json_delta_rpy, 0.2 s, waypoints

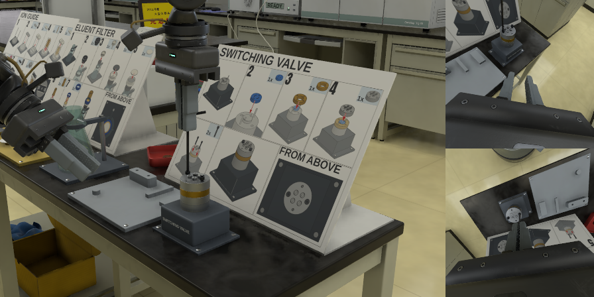R 595 -33 188, 0 0 -100, -7 100 0, 3. L 445 21 124, 54 -54 -65, -70 -71 0, 24. Base. Camera 194 -764 423, 51 80 -32, 84 -54 0

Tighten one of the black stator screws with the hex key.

{"right": {"position": {"x": -0.4, "y": 0.1, "z": 2.4}, "rotation": {"roll": 0.0, "pitch": 0.0, "yaw": 23.5}, "grip": 0.00}, "left": {"position": {"x": -0.7, "y": 0.2, "z": 0.5}, "rotation": {"roll": 0.4, "pitch": 0.3, "yaw": -0.7}}}
